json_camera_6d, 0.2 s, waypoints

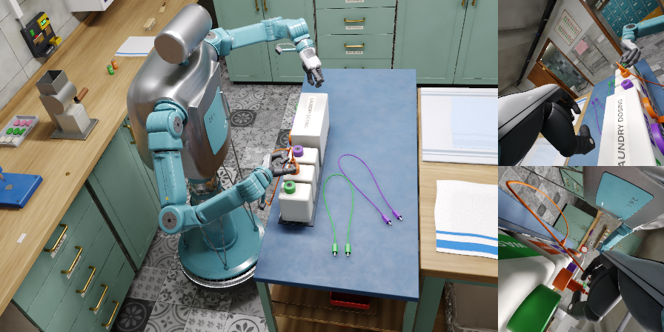R 145 -14 1573, 93 -15 35, -36 -61 70, 13, tips 17 27 106, 17 68 108, 6 43 74. L 240 -282 1712, 26 87 41, -29 -34 90, 14, tips 17 -26 106, 17 -68 107, 6 -44 74. Base. Camera 2158, -15 -70 -69
{"right": {"position": [0.145, -0.014, 1.573], "rotation": [-0.114, 0.775, 0.621, -0.362, -0.615, 0.701], "gripper": 0.013, "thumb": [0.017, 0.027, 0.106], "index": [0.017, 0.068, 0.108], "middle": [0.006, 0.043, 0.074]}, "left": {"position": [0.240, -0.282, 1.712], "rotation": [-0.923, 0.349, -0.163, -0.287, -0.338, 0.896], "gripper": 0.014, "thumb": [0.017, -0.026, 0.106], "index": [0.017, -0.068, 0.107], "middle": [0.006, -0.044, 0.074]}, "base": [0.000, 0.000, 0.000]}

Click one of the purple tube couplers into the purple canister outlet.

{"right": {"position": [0.127, -0.009, 1.557], "rotation": [-0.122, 0.769, 0.628, -0.347, -0.626, 0.699], "gripper": 0.014, "thumb": [0.017, 0.026, 0.106], "index": [0.017, 0.067, 0.108], "middle": [0.006, 0.043, 0.075]}, "left": {"position": [0.239, -0.282, 1.712], "rotation": [-0.923, 0.349, -0.163, -0.287, -0.338, 0.896], "gripper": 0.015, "thumb": [0.017, -0.026, 0.106], "index": [0.017, -0.068, 0.107], "middle": [0.006, -0.044, 0.074]}, "base": [0.000, 0.000, -0.001]}
